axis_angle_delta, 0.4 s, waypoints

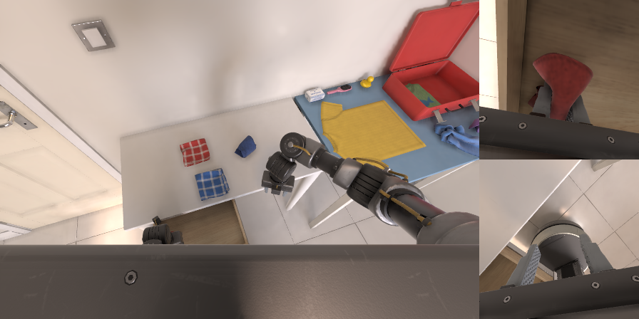R 426 -144 832, -2 -6 -100, -25 -97 7, 60. L 245 275 680, 0 0 -100, 30 -95 0, 19. Base. Head 0 60. Camera 117 0 1623, 50 0 -87, 0 -100 0

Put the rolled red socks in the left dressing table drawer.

left position: 0.1 0.1 -0.7; rotation: 0.00 0.17 0.99 0.1; gripper: 1.7
base: 0.0 0.0 0.0
